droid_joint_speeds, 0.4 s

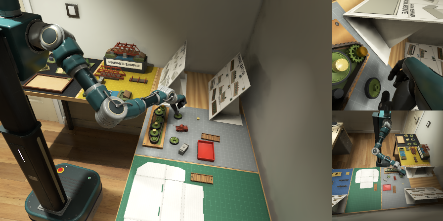R joints -38 47 37 89 52 -34 -30, 323 -645 42, 4 -43 -90, 100 -1 5, 14, tips 17 26 106, 17 67 108, 7 43 74, -10 40 66, -21 39 60. Torso joints 771. Base. Camera -644 -726 826, 76 12 -63, 23 -97 9

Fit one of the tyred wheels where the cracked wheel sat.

[0.10, -0.03, -0.16, -0.16, 0.01, 0.15, -0.08, 0.86, 0.000, 0.000, 0.000, 0.000, 0.000, 0.000, 0.000, 0.000, 0.000, 0.000, 0.000, 0.000, 0.000, 0.000, 0.000, 0.000, 0.000, 0.000, 0.000]
